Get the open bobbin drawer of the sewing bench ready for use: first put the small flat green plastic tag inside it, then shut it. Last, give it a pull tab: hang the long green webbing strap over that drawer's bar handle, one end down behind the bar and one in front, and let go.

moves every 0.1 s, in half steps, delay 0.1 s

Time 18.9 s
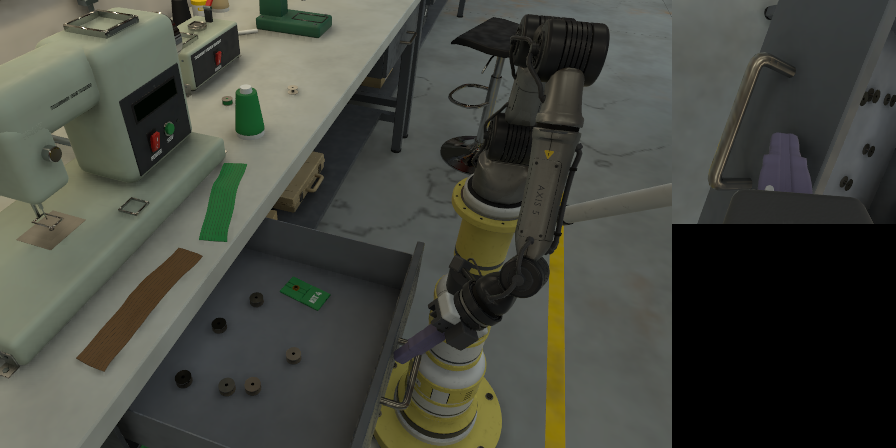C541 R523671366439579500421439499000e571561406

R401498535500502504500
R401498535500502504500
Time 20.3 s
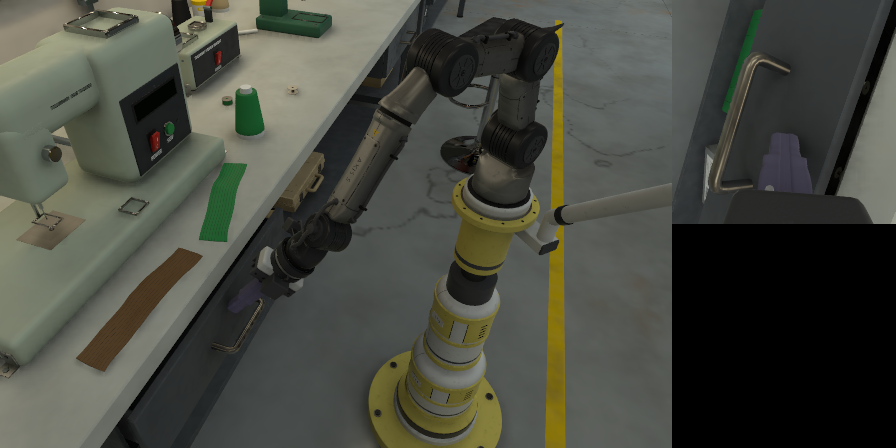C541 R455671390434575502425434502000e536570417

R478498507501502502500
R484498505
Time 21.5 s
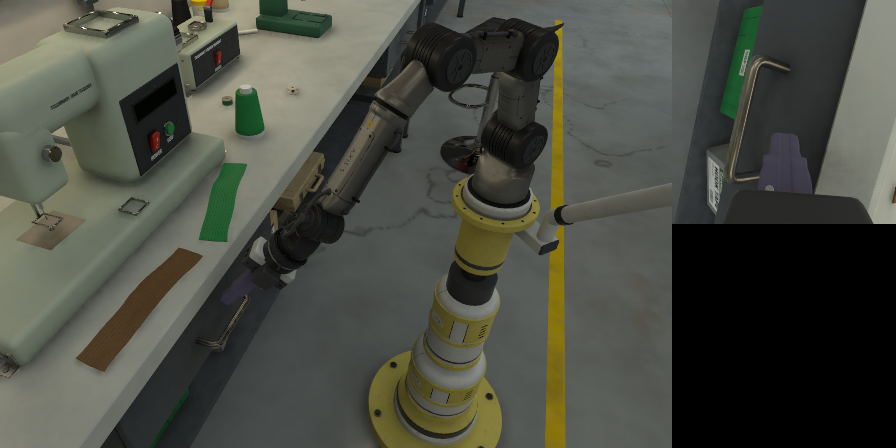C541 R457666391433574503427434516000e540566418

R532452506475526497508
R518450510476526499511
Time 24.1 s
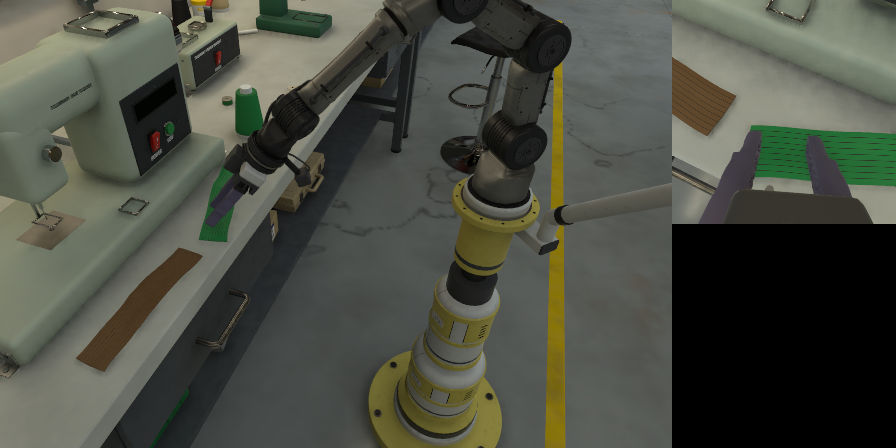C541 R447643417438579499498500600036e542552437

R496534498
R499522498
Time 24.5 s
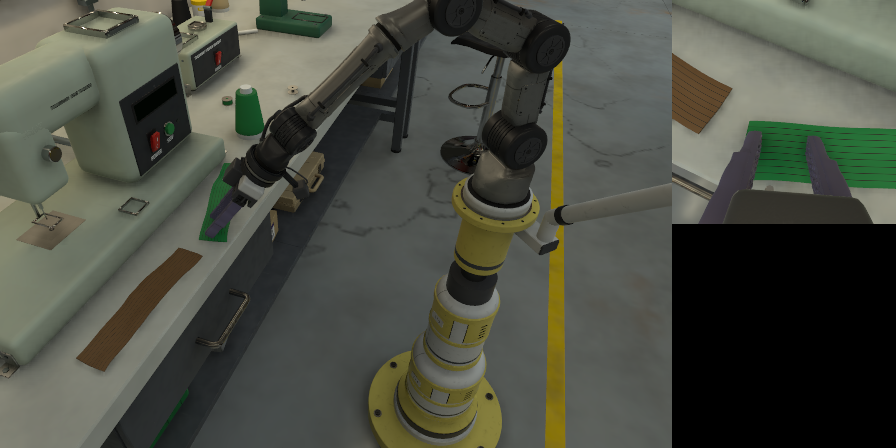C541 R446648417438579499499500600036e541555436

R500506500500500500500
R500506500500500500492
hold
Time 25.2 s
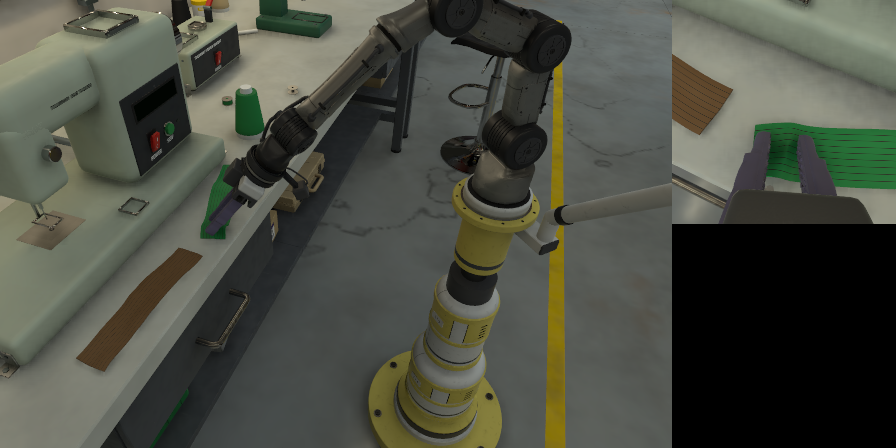C541 R446648417438578499499500600020e541556436

hold
R502506503501500497495
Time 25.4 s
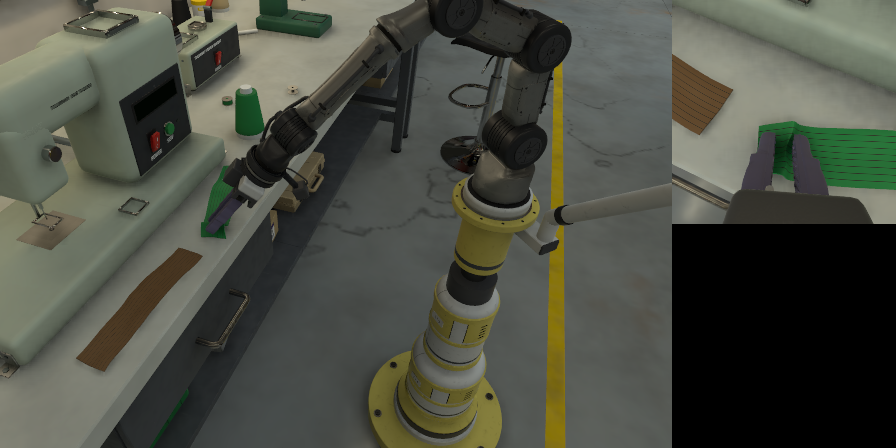C541 R446648417438578499499500600012e541556436

hold
R503506501500500500497
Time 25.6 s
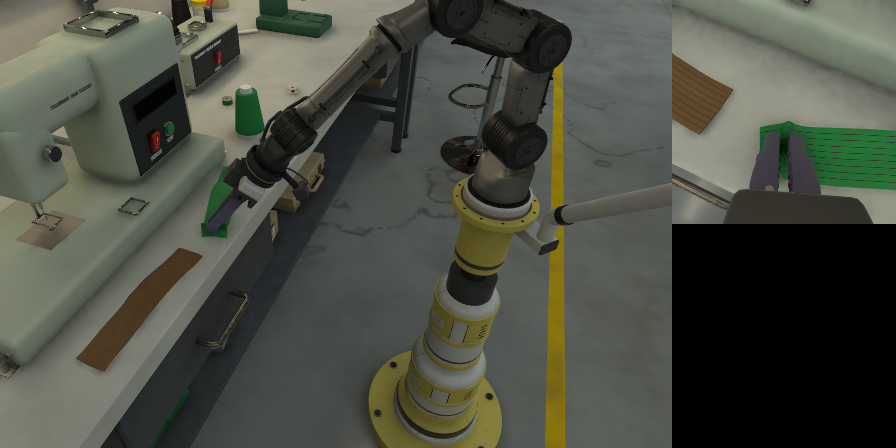C541 R446648417438578499499500600005e541555436

hold
hold
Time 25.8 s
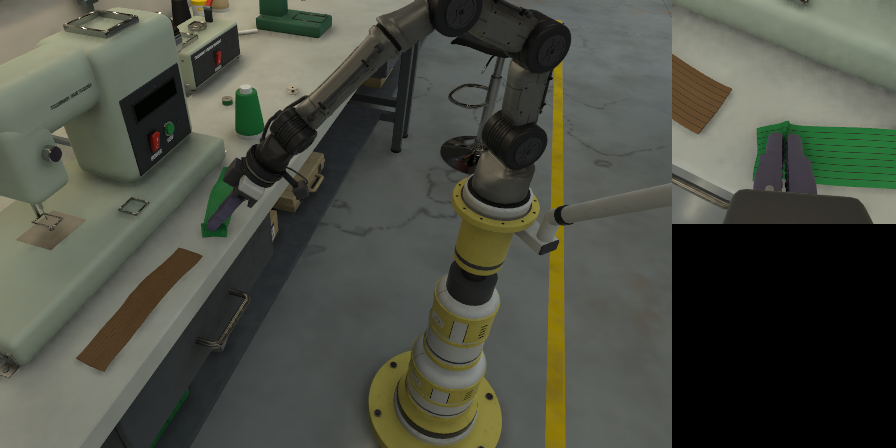C541 R446648417437578499499500600002e541556436

hold
hold
R502476496501496497500
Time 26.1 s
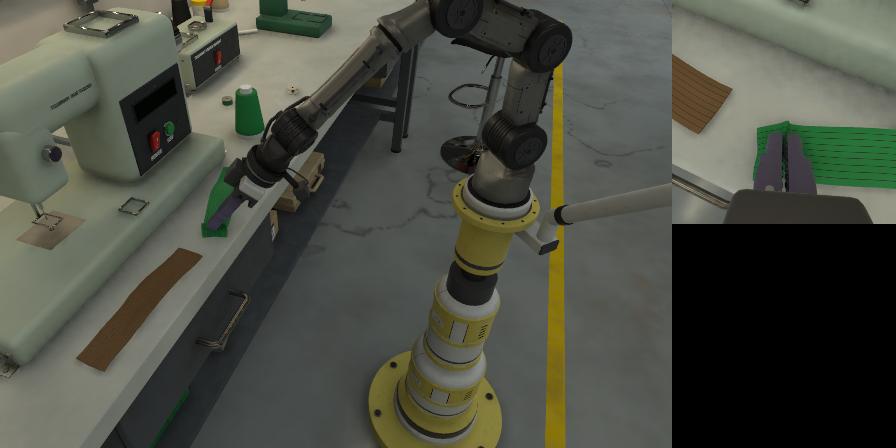C541 R446648417437578499499500600002e541556436

R505442490501492497500
R506412484500488500500
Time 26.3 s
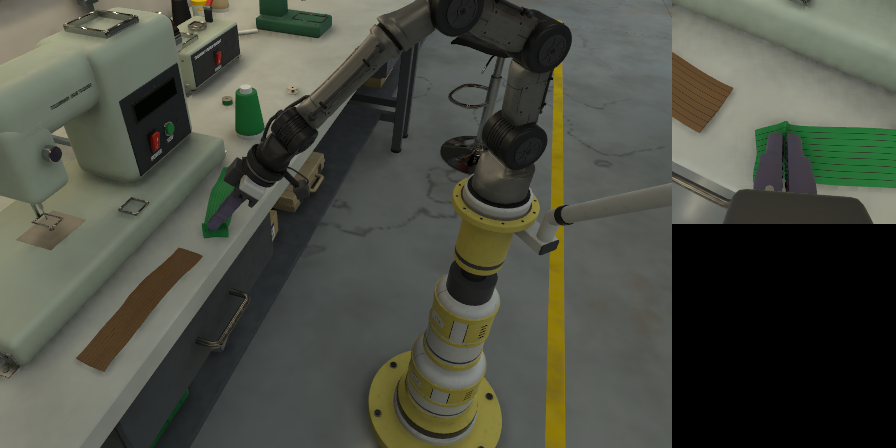C541 R446644416438578498497500600002e542551436

R508400479500482500500
R509400470500474500500
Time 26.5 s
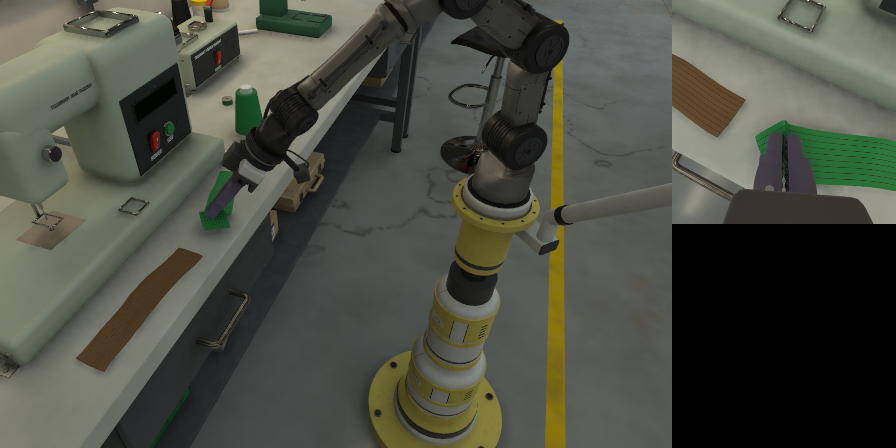C541 R447634414438578495492500600002e546544437

R514412463500466500500
R514426458500462500500
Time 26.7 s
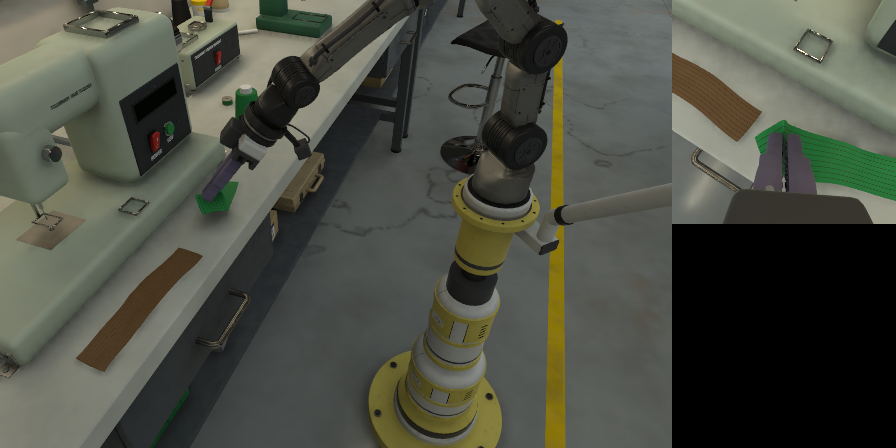C541 R449623411439578489481500598002e549540439

R514436458500460500500
R515446457500460500500
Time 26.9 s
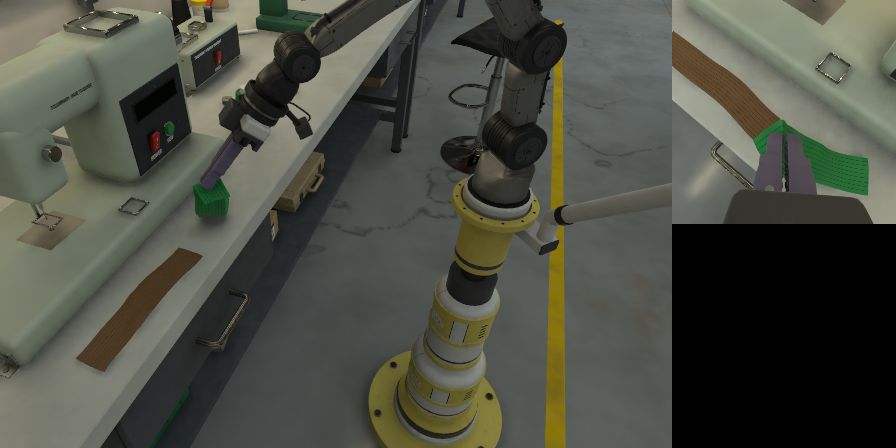C541 R450615406441578480467500594002e551538440

R515450457500462500500
R516454459500462500500
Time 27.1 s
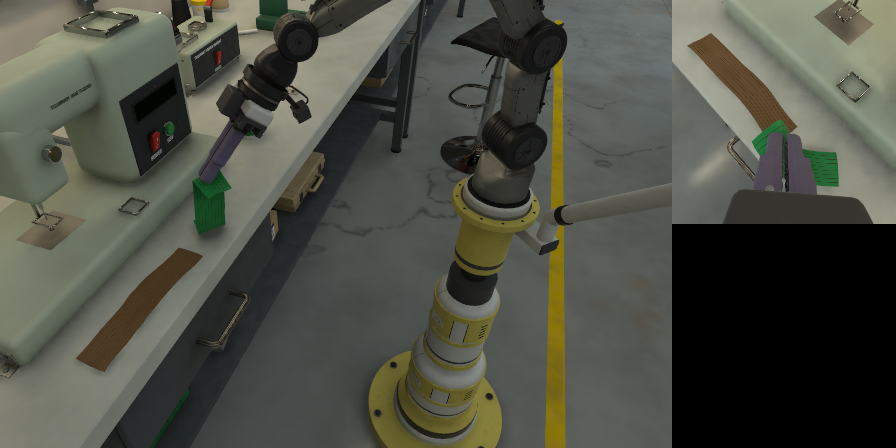C541 R452609401445579472454500589002e553537440

R516456459500460500500
R516462461499460498500
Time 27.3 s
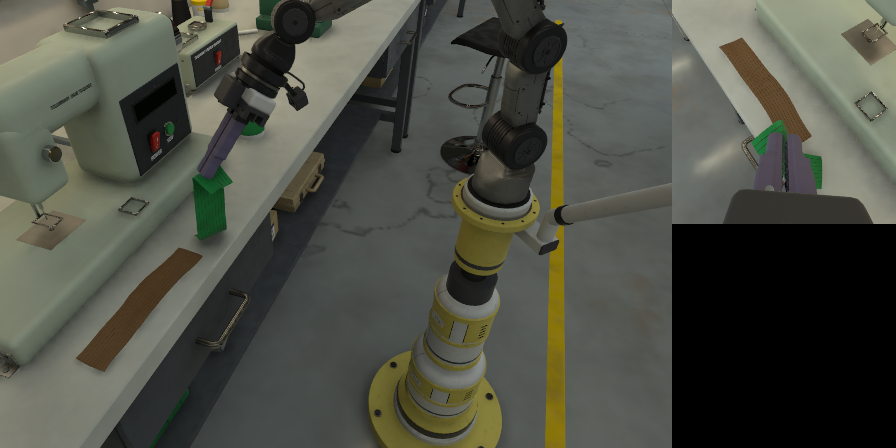C541 R454604397450578464441499581002e553537440

R515468464499460498500
R511480469500462500500
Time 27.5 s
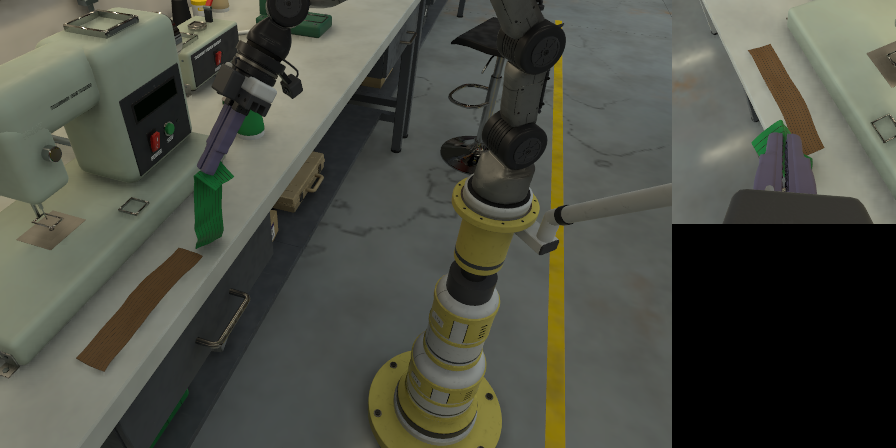C541 R455600393456579457430500571002e551537440

R508500476500462500500
R505522485500462500500
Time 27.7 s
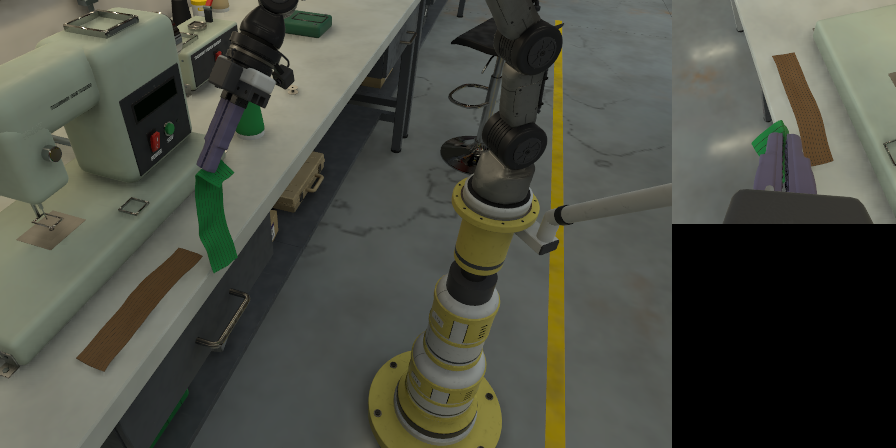C541 R457599389463579451420500560002e548538440

R500542496500462500500
R489560502498466501500
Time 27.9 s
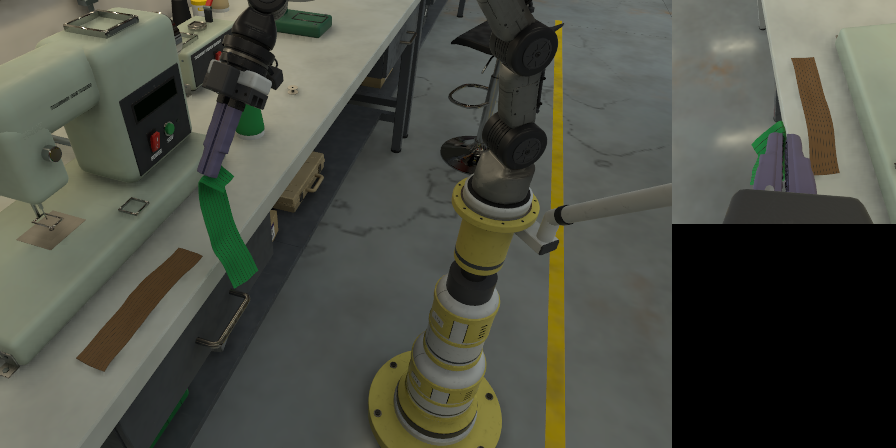C541 R457602388470579446412500548002e544541440

R480570506498472501500
R475570509500484500500
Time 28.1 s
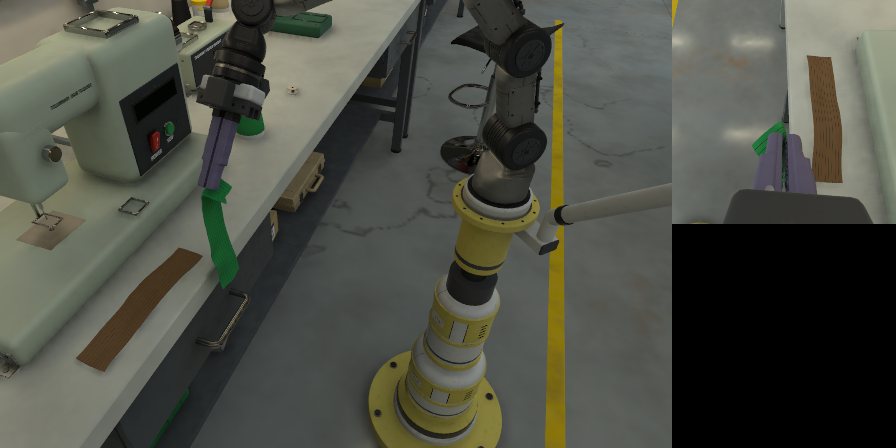C541 R455609389477578442407500537002e538545440

R473568510
R484562508
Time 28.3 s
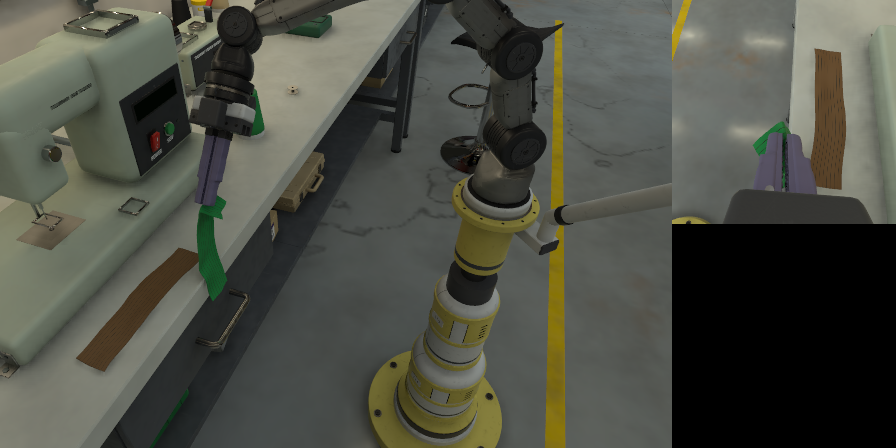C541 R453616390480578441405500533002e533548440

R495558503
R500556500
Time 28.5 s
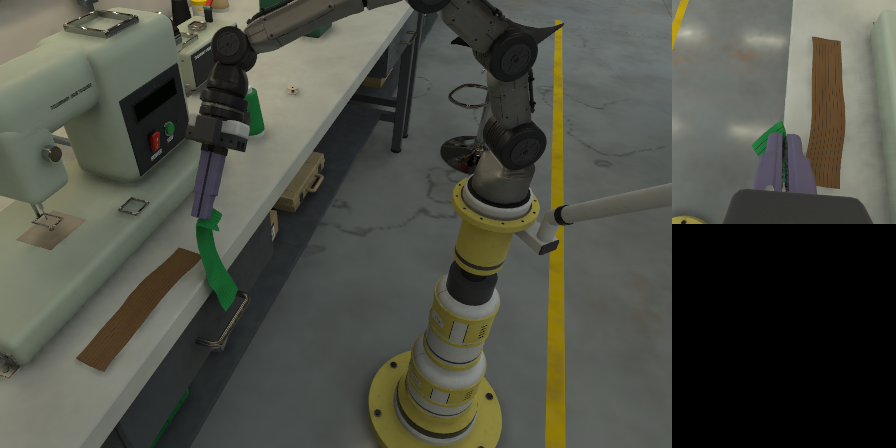C541 R451623390480578441406500533002e531550440

R502558499
R503556498501500502500
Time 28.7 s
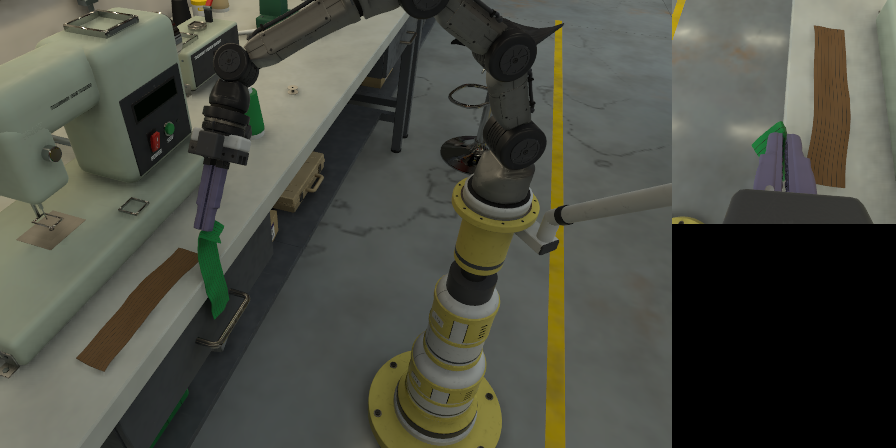C541 R451630390480578441406500533002e529552440

R508558497
R522564493502500506500
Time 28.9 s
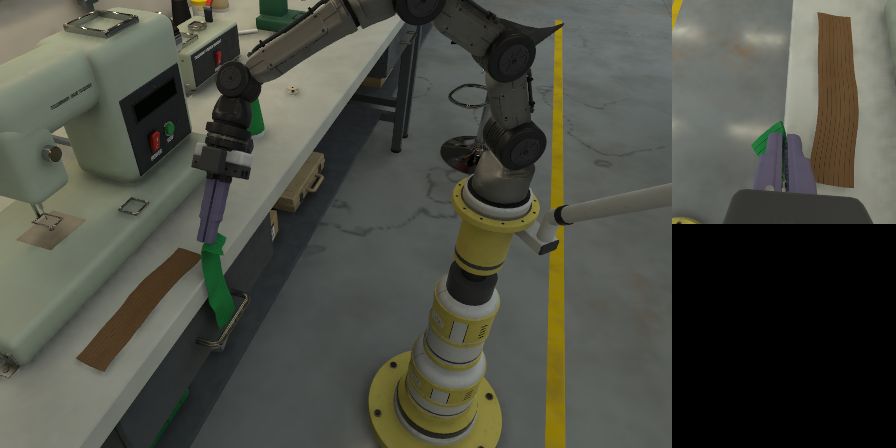C541 R452636390479579442406499533002e528554439

R537572488505500511500
R545574485506500513500
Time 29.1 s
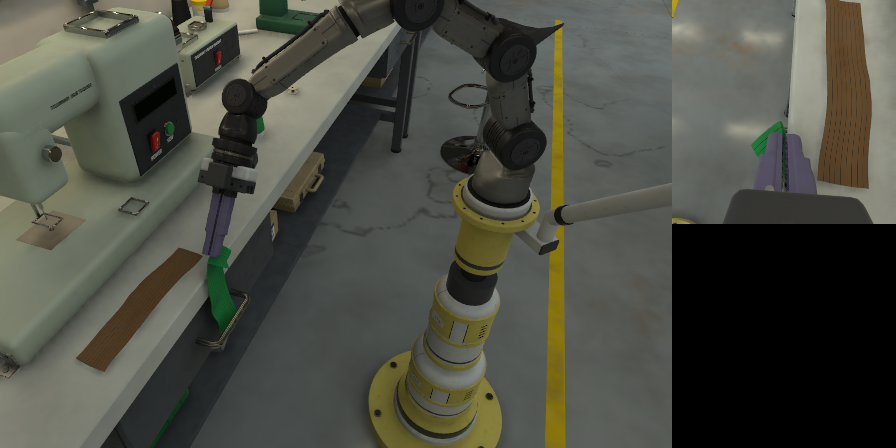C541 R455643389477578442406496533002e530556438

R549576483505500511500
R551576484502500511500
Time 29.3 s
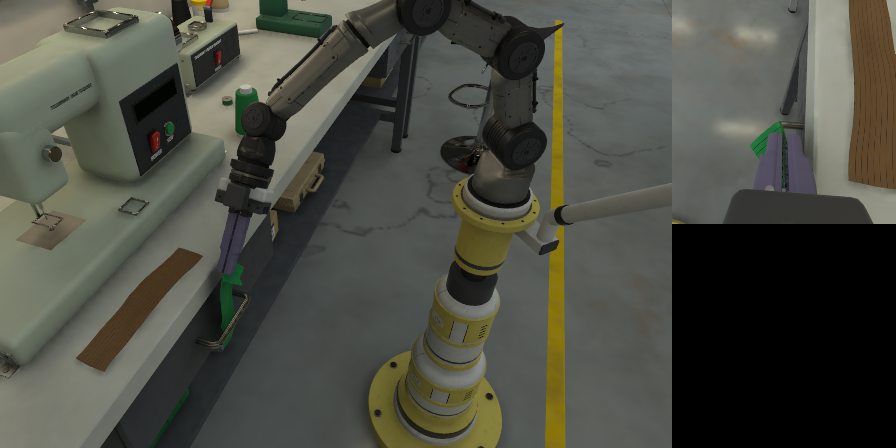C541 R460652387473578444406491533002e532558436

R550574485502498511500
R539580487504498509500e509542485
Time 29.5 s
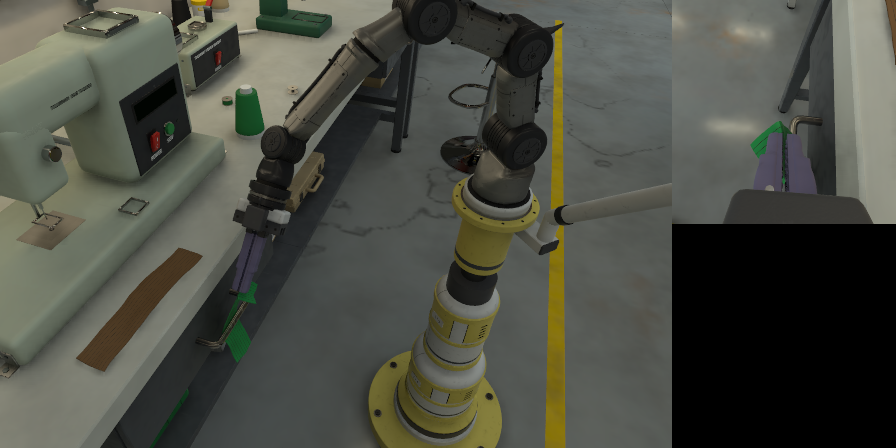C541 R466660385470578445406487533002e534562435

R525586491504500507500
R508590497
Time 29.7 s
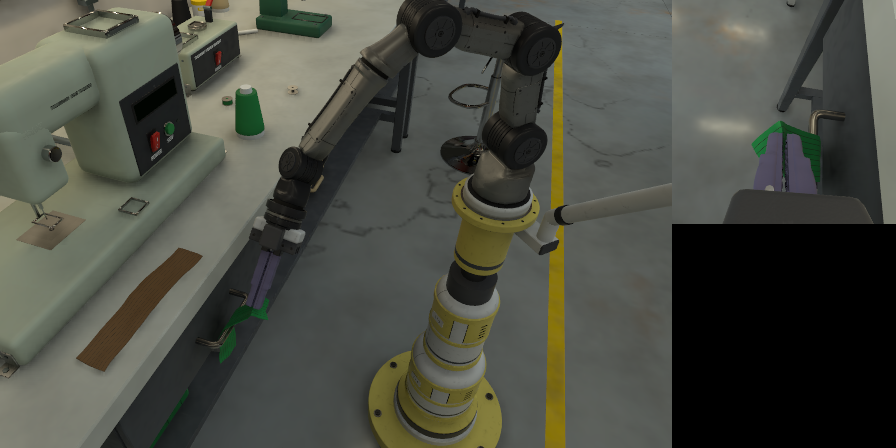C541 R469670384468578446407484532002e534567433

R494588502
R489576505
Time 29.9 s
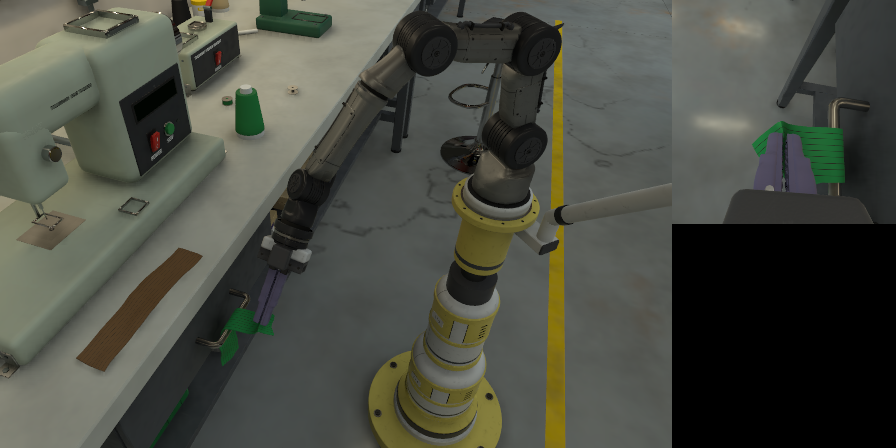C541 R470680384468578446407483532002e531575432

R490556506
R495530503
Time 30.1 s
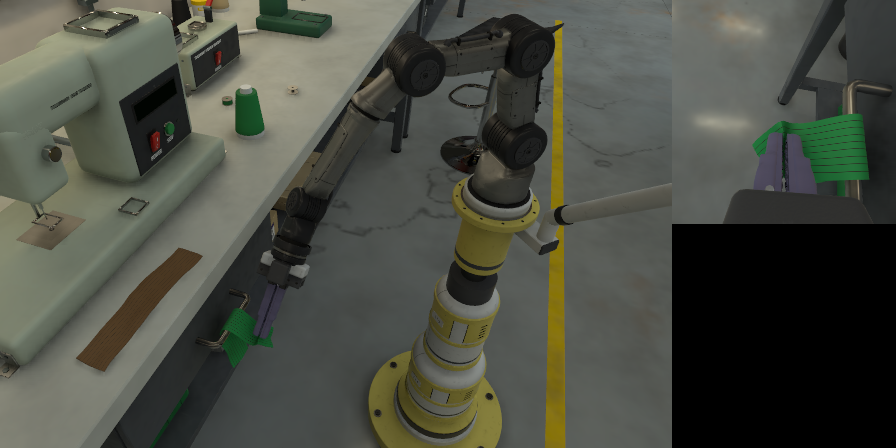C541 R468687384468578446407483532002e529581432

hold
hold
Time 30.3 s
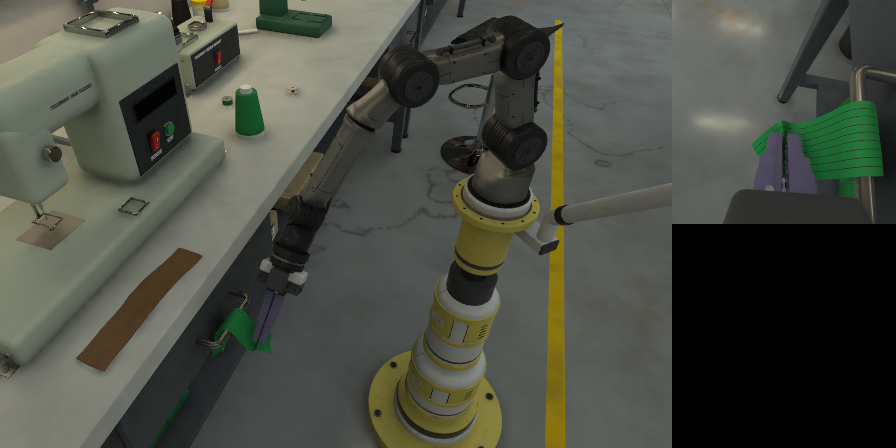C541 R468690385467578446407483532002e529582432

hold
hold
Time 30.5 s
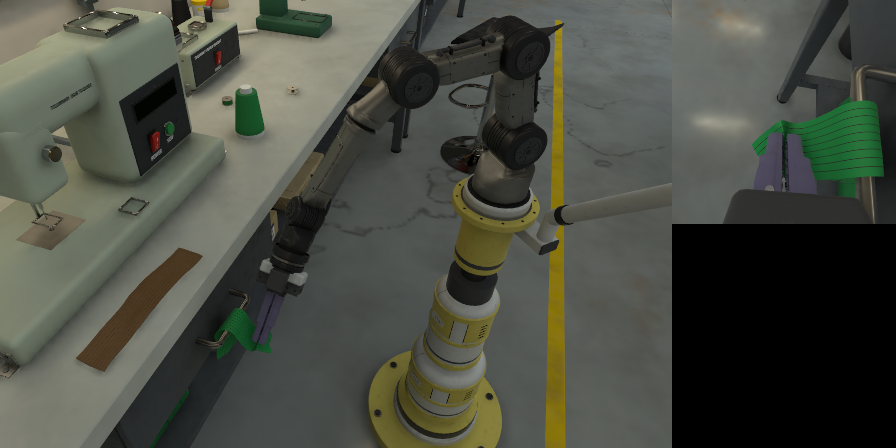C541 R468690385467578446407483532002e529582432

hold
hold
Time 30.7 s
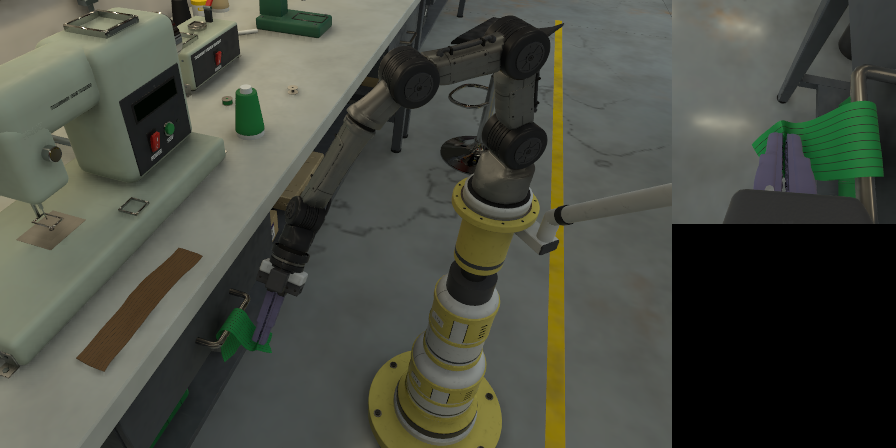C541 R468690385467578446407483532002e529582432

hold
hold
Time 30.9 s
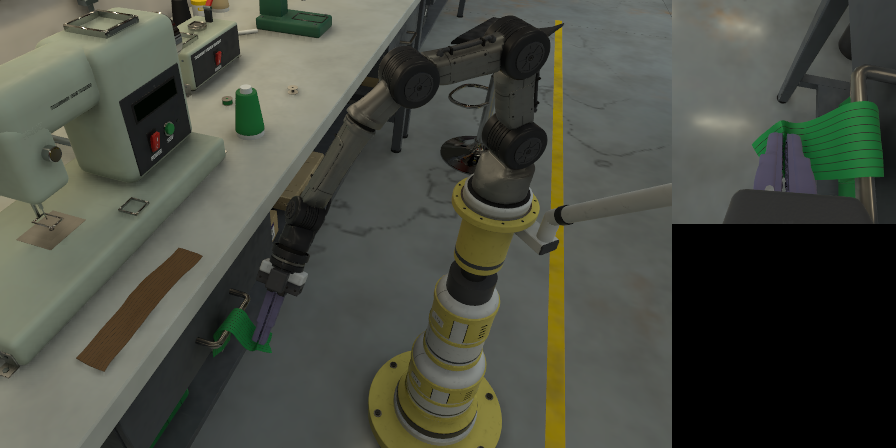C541 R468690385467578446407483532002e529582432

hold
hold
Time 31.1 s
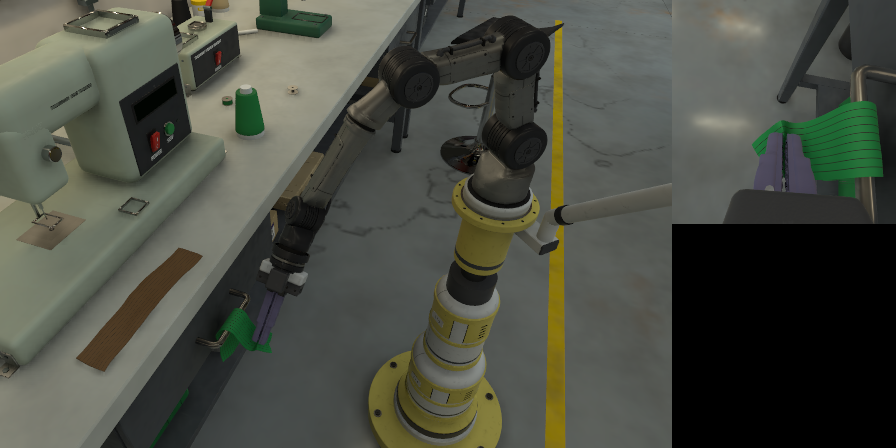C541 R468690385467578446407483532002e529582432

hold
hold
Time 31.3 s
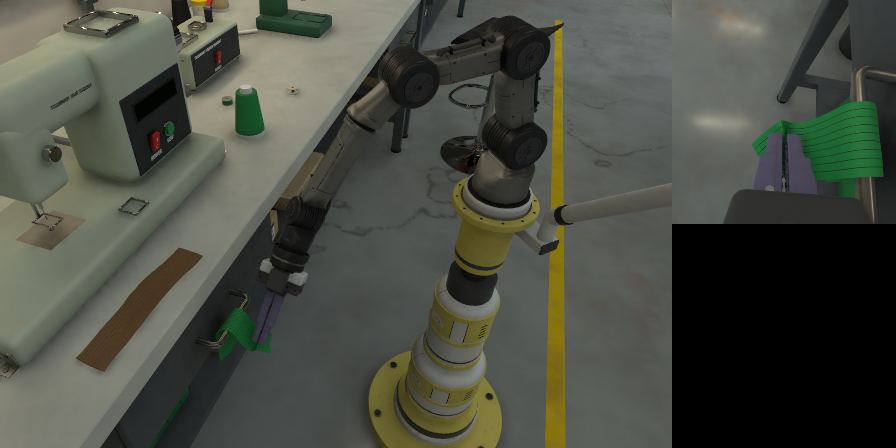C541 R468690385467578446407483532002e529582432

hold
hold
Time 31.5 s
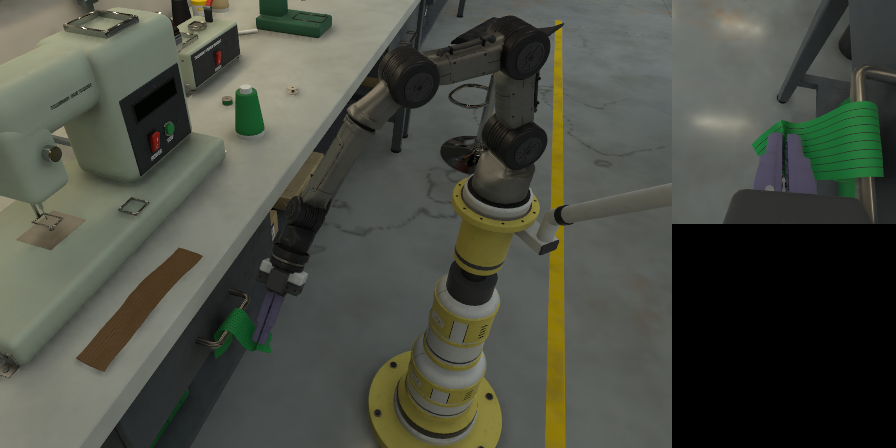C541 R468690385467578446407483532002e529582432

hold
hold
